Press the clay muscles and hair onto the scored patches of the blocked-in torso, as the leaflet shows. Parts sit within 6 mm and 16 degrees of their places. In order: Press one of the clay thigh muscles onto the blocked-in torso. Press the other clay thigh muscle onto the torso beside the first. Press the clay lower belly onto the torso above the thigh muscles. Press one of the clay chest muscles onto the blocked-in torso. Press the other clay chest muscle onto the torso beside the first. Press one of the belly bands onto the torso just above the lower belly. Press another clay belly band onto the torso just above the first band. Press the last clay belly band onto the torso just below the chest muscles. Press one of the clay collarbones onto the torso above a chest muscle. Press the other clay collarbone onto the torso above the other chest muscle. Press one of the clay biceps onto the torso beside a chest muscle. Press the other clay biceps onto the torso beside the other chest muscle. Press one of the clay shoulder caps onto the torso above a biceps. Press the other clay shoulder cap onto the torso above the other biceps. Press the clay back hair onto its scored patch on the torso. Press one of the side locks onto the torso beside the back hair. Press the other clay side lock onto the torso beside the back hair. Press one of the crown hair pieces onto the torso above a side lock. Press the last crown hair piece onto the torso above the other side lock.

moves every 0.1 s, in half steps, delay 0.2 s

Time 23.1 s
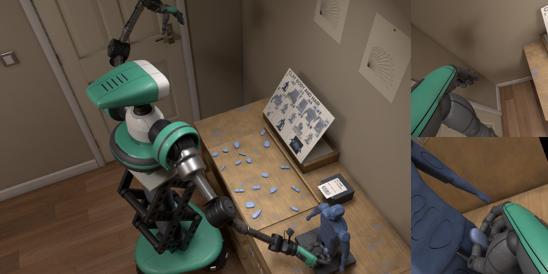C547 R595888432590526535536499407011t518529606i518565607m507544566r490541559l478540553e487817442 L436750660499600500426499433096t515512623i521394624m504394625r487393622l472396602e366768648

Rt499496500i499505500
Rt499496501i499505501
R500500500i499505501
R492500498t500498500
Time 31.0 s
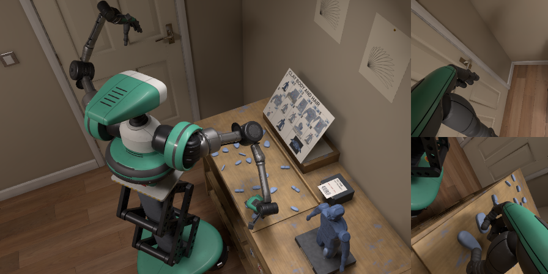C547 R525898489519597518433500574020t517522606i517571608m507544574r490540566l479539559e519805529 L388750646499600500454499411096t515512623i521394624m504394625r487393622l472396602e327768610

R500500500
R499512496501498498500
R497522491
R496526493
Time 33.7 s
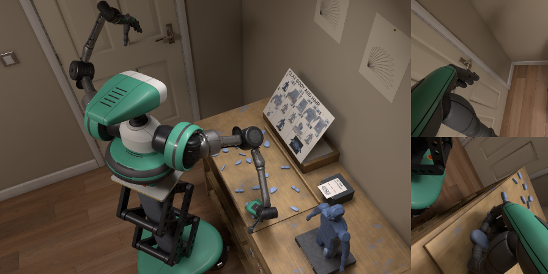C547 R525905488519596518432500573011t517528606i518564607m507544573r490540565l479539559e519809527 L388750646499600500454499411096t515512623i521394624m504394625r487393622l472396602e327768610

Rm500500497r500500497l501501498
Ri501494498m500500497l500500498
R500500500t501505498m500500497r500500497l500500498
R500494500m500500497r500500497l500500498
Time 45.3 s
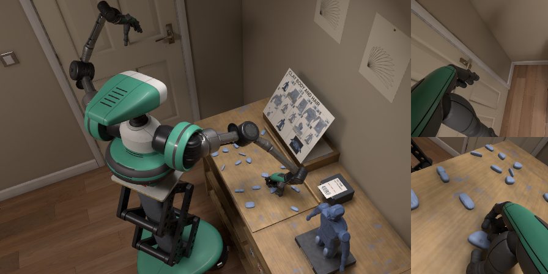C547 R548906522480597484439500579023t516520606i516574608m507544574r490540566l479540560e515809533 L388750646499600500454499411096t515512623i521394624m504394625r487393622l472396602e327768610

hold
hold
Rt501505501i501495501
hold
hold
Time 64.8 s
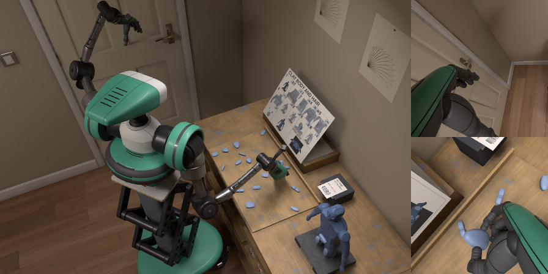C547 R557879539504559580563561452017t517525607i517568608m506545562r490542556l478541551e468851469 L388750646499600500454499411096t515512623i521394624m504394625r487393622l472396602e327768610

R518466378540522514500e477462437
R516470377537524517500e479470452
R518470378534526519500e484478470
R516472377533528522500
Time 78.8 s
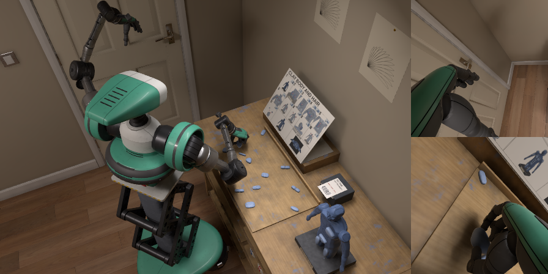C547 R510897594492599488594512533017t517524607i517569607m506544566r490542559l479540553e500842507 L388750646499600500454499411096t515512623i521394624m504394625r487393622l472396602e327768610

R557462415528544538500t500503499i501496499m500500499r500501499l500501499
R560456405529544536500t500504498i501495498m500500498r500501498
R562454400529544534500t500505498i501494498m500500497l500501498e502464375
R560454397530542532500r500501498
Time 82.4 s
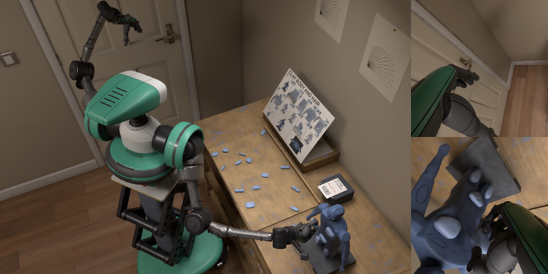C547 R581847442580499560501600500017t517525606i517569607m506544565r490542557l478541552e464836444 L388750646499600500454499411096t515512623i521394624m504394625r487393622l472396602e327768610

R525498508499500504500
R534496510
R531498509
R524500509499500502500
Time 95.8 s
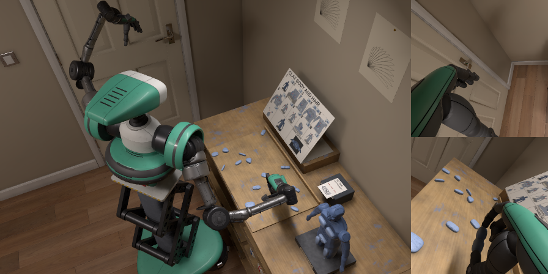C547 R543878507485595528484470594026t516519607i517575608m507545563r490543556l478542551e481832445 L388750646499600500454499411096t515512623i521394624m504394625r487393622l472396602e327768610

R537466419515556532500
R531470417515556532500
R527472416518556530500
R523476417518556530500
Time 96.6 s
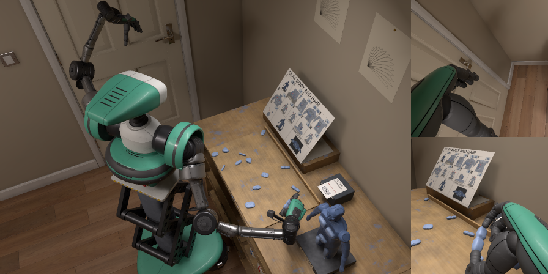C547 R558865475483575564569462562026t517519607i516576607m507545563r490543556l478542551e470831441 L388750646499600500454499411096t515512623i521394624m504394625r487393622l472396602e327768610

R516490427523558521500
R516494432523558520500
R515496436524560516500
R515502442528560512500
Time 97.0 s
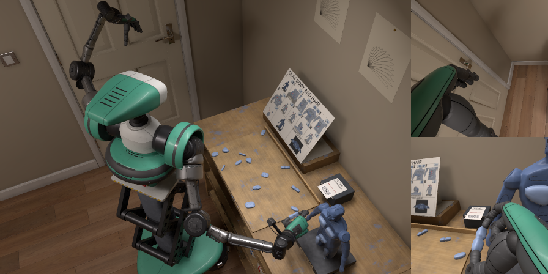C547 R562862459501562578593470523026t517519607i516576607m507545563r490543556l478542551e462831439 L388750646499600500454499411096t515512623i521394624m504394625r487393622l472396602e327768610

R516504446528560511500
R518506453529560507500
R519508458529560502500
R521510465530560497500e468528536
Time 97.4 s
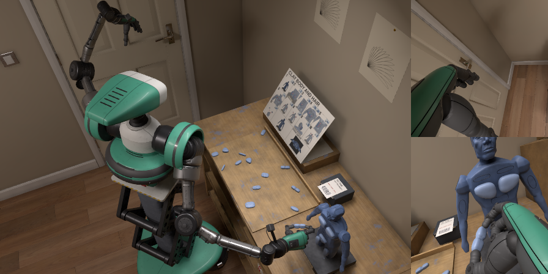C547 R567861447530548582595480478026t517519607i516576607m507545563r490543556l478542551e453835443 L388750646499600500454499411096t515512623i521394624m504394625r487393622l472396602e327768610

R523512473531558493500
R525514480533556489500
R527514487534554485500
R527514494530550482500
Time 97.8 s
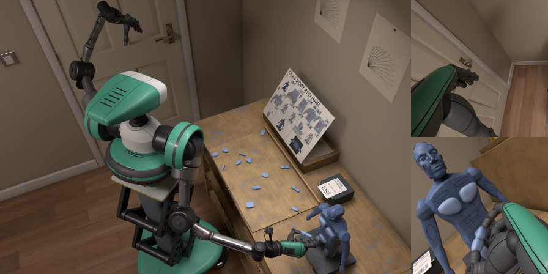C547 R572862438563531571577489437026t517519607i516576607m507545563r490543556l478542551e446840450 L388750646499600500454499411096t515512623i521394624m504394625r487393622l472396602e327768610

R527512502527544481500e527548590
R529510507522534482500e539542591
R529508509517526484500e548534590
R521504506511516491500e536522561
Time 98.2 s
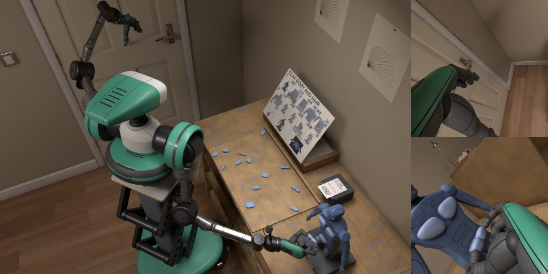C547 R578864435587509549550499413026t517519607i516576607m507545563r490543556l478542551e448850466 L388750646499600500454499411096t515512623i521394624m504394625r487393622l472396602e327768610

hold
hold
hold
R517502505496500501500
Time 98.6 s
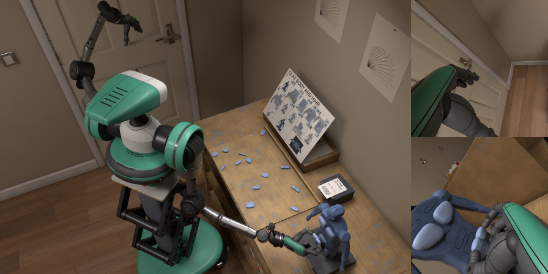C547 R583865436592499538538503408026t517519607i516576607m507545563r490543556l478542551e455855478 L388750646499600500454499411096t515512623i521394624m504394625r487393622l472396602e327768610

R534502512493500502500
R538500513
R528500511
R523500507
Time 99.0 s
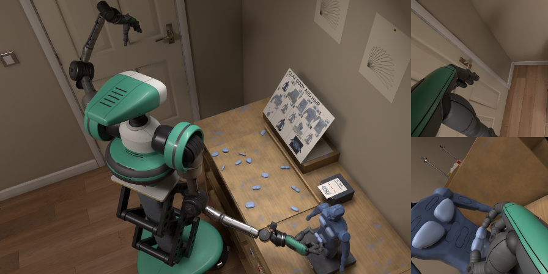C547 R586865437592500539539501408026t517519607i516576607m507545563r490543556l478542551e458855479 L388750646499600500454499411096t515512623i521394624m504394625r487393622l472396602e327768610

R519500508
R513500506
hold
hold
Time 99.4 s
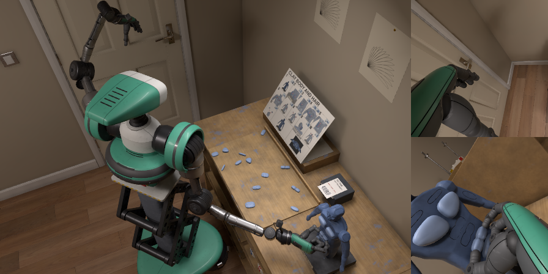C547 R590865439592500538538501408026t517519607i516576607m507545563r490543556l478542551e462855479 L388750646499600500454499411096t515512623i521394624m504394625r487393622l472396602e327768610

hold
R504500501t500503500i501497500
R502500501t500500501i500499500
R502500501t499499500i500501500
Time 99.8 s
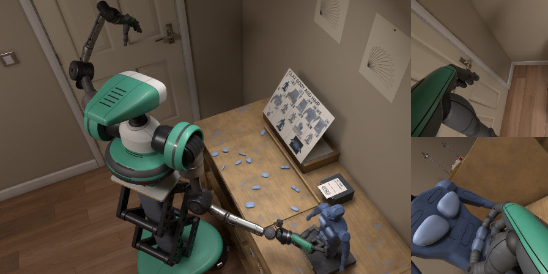C547 R590865439592501538538501408026t517519606i516576607m507545563r490543556l478542551e463855479 L388750646499600500454499411096t515512623i521394624m504394625r487393622l472396602e327768610

Rt499498500i500502500
Rt499497501i499503502
Rt500497502i499503503
Ri499503504
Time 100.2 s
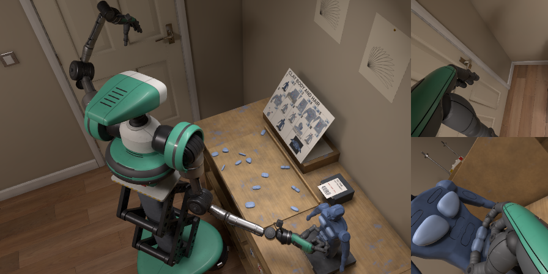C547 R591866439592501538538501408029t516517607i516577607m507545563r490543556l478542551e463855479 L388750646499600500454499411096t515512623i521394624m504394625r487393622l472396602e327768610

Ri499503504
Rt500498502i499505505
hold
Ri499506504
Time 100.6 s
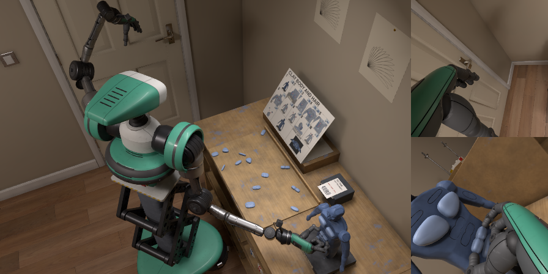C547 R590865439592501538538501408031t517515608i516578610m507545563r490543556l478542551e462855479 L388750646499600500454499411096t515512623i521394624m504394625r487393622l472396602e327768610

R506500502i499507503
hold
Ri499508502
hold
R504500501i499508502
R496500499i499508502
R485500493i499507501
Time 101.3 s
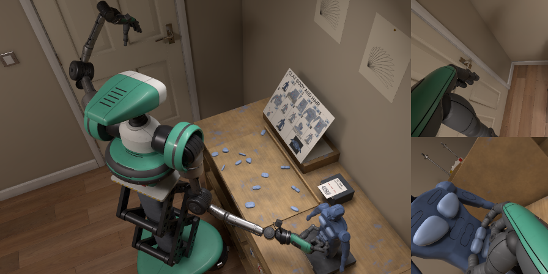C547 R590865439593500538538501407034t516513610i515579612m507545563r490543556l478542551e462855480 L388750646499600500454499411096t515512623i521394624m504394625r487393622l472396602e327768610

R474500490498498499500
R464502493496500501500i500497498m500499504r500498502l500499501
R461504505488504507500t499500500i501495498m500500506r500497504l501498505
R461508519479508513500t499499501i501495499m500500506r500499506l500499504
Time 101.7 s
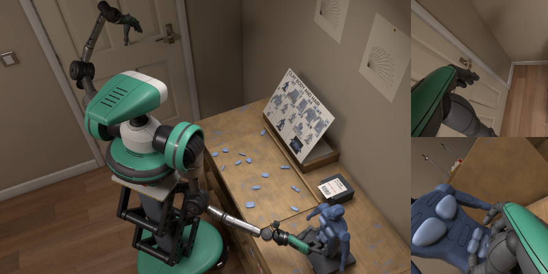C547 R586866437592501538538500408038t516513610i514587613m507545563r490543556l478542551e459855479 L389750646499600500454499411096t515512623i521394624m504394625r487393622l472396602e327768610

R464512531471510519500m500500506r500500504l501499503
R469514547463510524500i500499500m500499505r500500503l500500502
R468514565456512528500r500500502e432464421
R468516584453512532500r500500502l500500502e449456407
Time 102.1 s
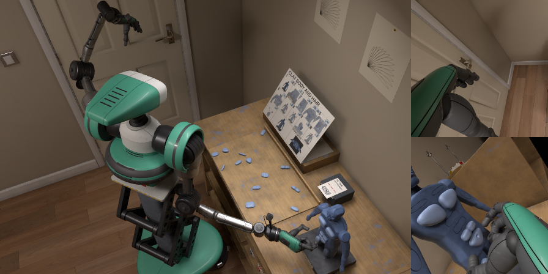C547 R578868442593516531533489406035t515512611i515581612m507544571r490541562l478540555e449855480 L388750646499600500454499411096t515512623i521394624m504394625r487393622l472396602e327768610

R469522601454512536500m500500501r500500502e479462423
R480526615457510539500r500500502l501500502e518474441
R488526624463510539500r500500502e552486451
R498526625469508539500e587496461
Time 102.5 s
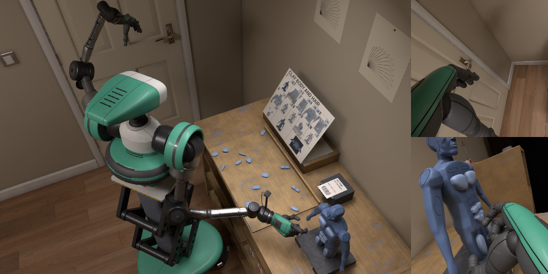C547 R571873459588546513531466411035t515512611i515581612m507543574r490540564l478540558e439847464 L388750645499600500454499411096t515512623i521394624m504394625r487393622l472396602e327768610

R507528623475508541500l500499501e612504482
R516528622482506540500e611518521
R522528620487504542500e589534571
R525532616495502544500e572540599
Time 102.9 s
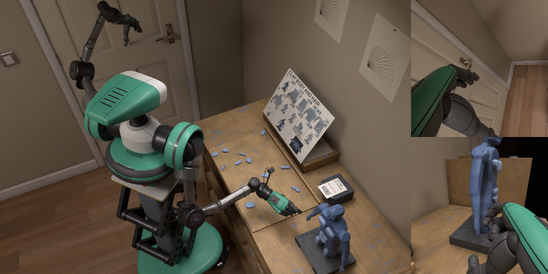C547 R570880483573569495536456418035t515512611i515581612m507544574r490540566l478539559e454846457 L388750646499600500454499411096t515512623i521394624m504394625r487393622l472396602e327768610

R528534615500500548500
R529538605505496552500
R531540593509490555500e563504596
R524538574510484555500e541502594
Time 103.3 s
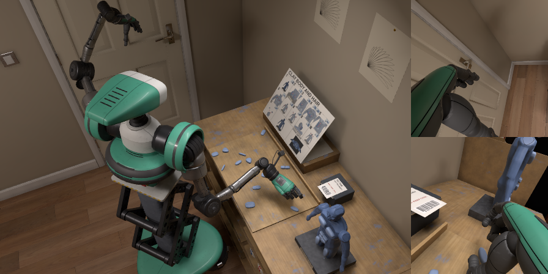C547 R574888507547588492547467419035t515512611i515581612m507544574r490540566l478539560e471853474 L388750646499600500454499411096t515512623i521394624m504394625r487393622l472396602e327768610

R516530551508480548500e523500584
R507526531504478541500e513498567
R502520520501480532500e514494544
R501514511500486521500
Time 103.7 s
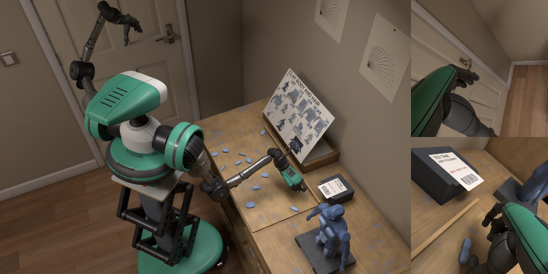C547 R576896521513599500564492424035t515512611i515581612m507544574r490540566l478539560e480854493 L388750646499600500454499411096t515512623i521394624m504394625r487393622l472396602e327768610

R501506502499494510500
R501502498
hold
hold
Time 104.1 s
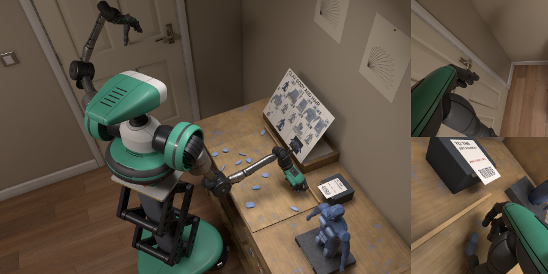C547 R576898523499600500571501429035t515512611i515581612m507544574r490540566l478539560e483852499 L388750646499600500454499411096t515512623i521394624m504394625r487393622l472396602e327768610

R499512502
R497524503
R497528503498502499500
R499524502
R500520500
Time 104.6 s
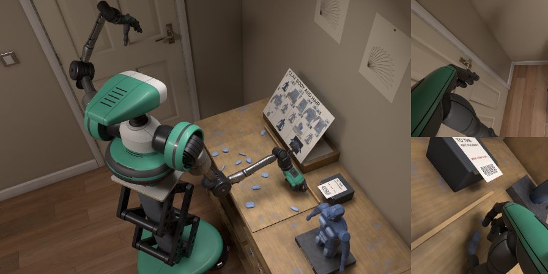C547 R576901523499600500571501429035t515512611i515581612m507544574r490540566l478539560e483852500 L388750646499600500454499411096t515512623i521394624m504394625r487393622l472396602e327768610

R500516500
hold
hold
hold
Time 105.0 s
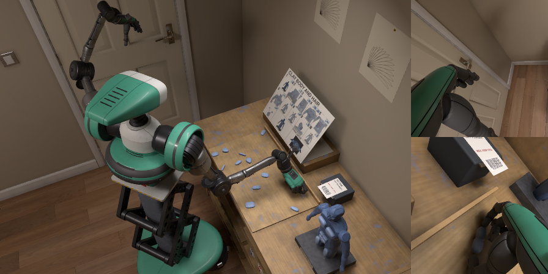C547 R576905523500600500570500429035t515512611i515581612m507544574r490540566l478539560e483852500 L388750646499600500454499411096t515512623i521394624m504394625r487393622l472396602e327768610

R501504498
hold
R501506498500498500500
R501508496t501503497i501497496
Rt501505496i501495496
hold
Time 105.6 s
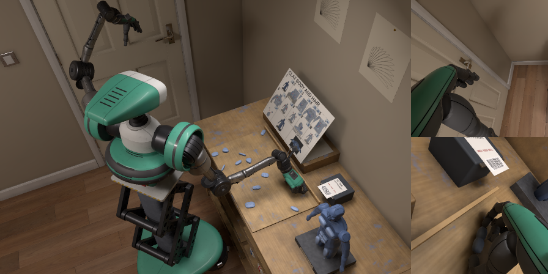C547 R576905523500600500571500429035t515513611i515581612m507544574r490540566l478539560e483852500 L388750646499600500454499411096t515512623i521394624m504394625r487393622l472396602e327768610

Rt501504498i501496499
Rt500501500i500499500
R500500500t500503499i500497499m500500499r500500499l501501499
Rt500505499i501494498m500500497r500500497l501501497
Rt500506499i501493498
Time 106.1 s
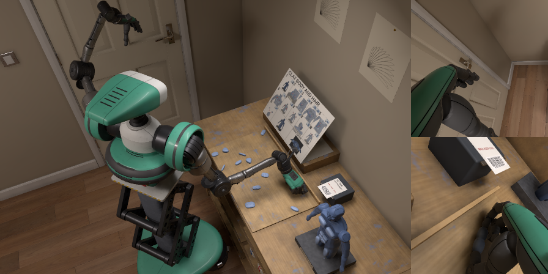C547 R576906523500600500571500429027t516517607i516576608m507544574r490540566l478539560e483852500 L388750646499600500454499411096t515512623i521394624m504394625r487393622l472396602e327768610

Rm500500497r500500497l501500497
Rt501506499m500500497r500500497
Rt501504499i501496499m500500497l500500498
Rm500500497r500500497l500500498
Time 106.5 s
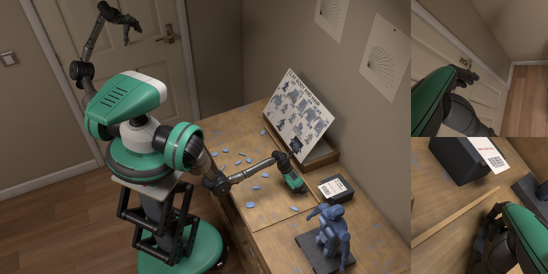C547 R576906523500600500571500429026t516518607i516575607m507544571r490540563l479540556e483852500 L388750646499600500454499411096t515512623i521394624m504394625r487393622l472396602e327768610

hold
hold
Ri500496499r500502500l500501500
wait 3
R500492500
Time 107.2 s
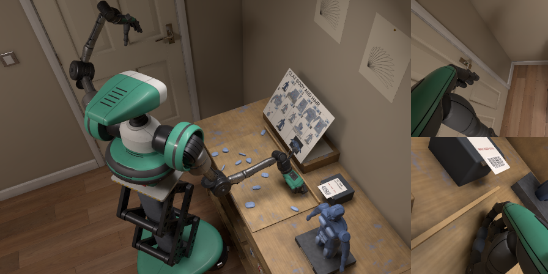C547 R576906523500600500571500429026t517518607i516576607m507544567r490542560l479540554e483852500 L388750646499600500454499411096t515512623i521394624m504394625r487393622l472396602e327768610

R500482500
R499470498
R498462493501500496500
R494466484502506488500t500505499i501494499m500501498r500500499l500500499
